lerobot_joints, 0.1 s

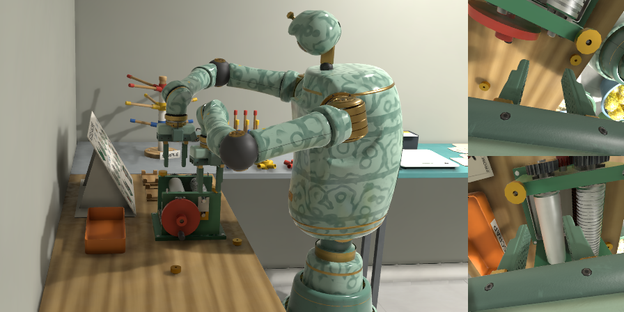R joints 106 25 -103 93 -112 96 118, 503 -97 195, 0 1 -100, -99 -16 0, 43. L joints 85 28 -82 115 120 -118 -128, 404 77 171, 1 -1 -100, -96 -28 -1, 43. Torso joints 313. Base. Camera 503 1817 708, -9 -97 -25, -100 8 5
{"right_j1.pos": 106.5, "right_j2.pos": 25.1, "right_j3.pos": -102.8, "right_j4.pos": 93.3, "right_j5.pos": -111.8, "right_j6.pos": 96.0, "right_j7.pos": 118.2, "right_grip.pos": 39, "left_j1.pos": 85.4, "left_j2.pos": 28.0, "left_j3.pos": -82.1, "left_j4.pos": 115.4, "left_j5.pos": 120.2, "left_j6.pos": -118.4, "left_j7.pos": -127.7, "left_grip.pos": 39, "t1.pos": 312.5, "forward.pos": 0.0, "left.pos": 0.0, "turn_left.pos": 0.0}

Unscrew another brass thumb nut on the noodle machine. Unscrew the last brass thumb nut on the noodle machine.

{"right_j1.pos": 105.4, "right_j2.pos": 26.8, "right_j3.pos": -102.2, "right_j4.pos": 88.3, "right_j5.pos": -113.1, "right_j6.pos": 97.4, "right_j7.pos": 130.1, "right_grip.pos": 39, "left_j1.pos": 85.9, "left_j2.pos": 23.0, "left_j3.pos": -80.9, "left_j4.pos": 115.0, "left_j5.pos": 122.8, "left_j6.pos": -121.4, "left_j7.pos": -138.3, "left_grip.pos": 39, "t1.pos": 312.5, "forward.pos": 0.0, "left.pos": 0.0, "turn_left.pos": 0.0}
